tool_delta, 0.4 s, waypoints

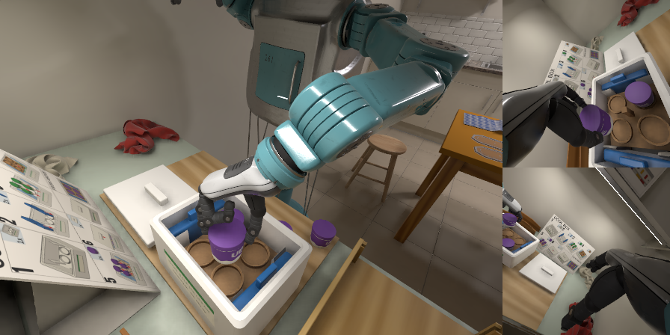R -125 6 682, 0 100 0, -75 0 -66, 96, tips 15 -12 123, 21 106 124, 4 106 125. L -15 285 225, -3 99 -13, 98 0 -19, 35, tips 15 -12 125, 15 -79 126, 7 -45 63. Camera 501, 4 59 81, 100 -8 0

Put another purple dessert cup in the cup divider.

R500500500500500500500 L501502535500499501485t501485499i501514499m500500500
